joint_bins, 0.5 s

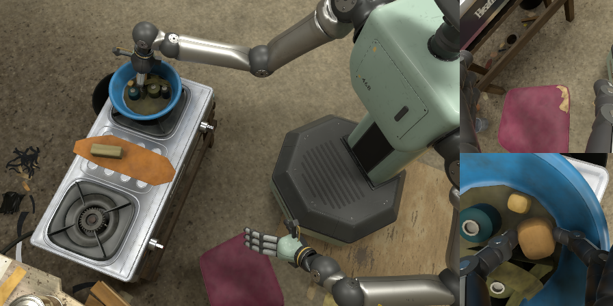R joints 29 15 23 77 10 -94 80, 617 -538 570, 22 -11 -97, -45 -89 0, 34, tips 0 -28 145, 23 86 142, 0 24 146, -23 92 138. L joints 4 42 -16 111 -64 -10 95, 454 120 559, 24 -72 -65, -93 3 -38, 126, tips 0 76 145, 23 -74 147, 0 -74 147, -23 -74 147. Torso joints 473. Camera 665 235 1703, -17 -32 -93, -91 42 2

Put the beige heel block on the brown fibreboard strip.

107 114 140 165 128 150 121 38 128 127 128 128 123 130 128 131 129 128 125 130 128 128 128 128 128 128 128 255 128 128 128 128 128 128 128 128 128 128 128 128 128
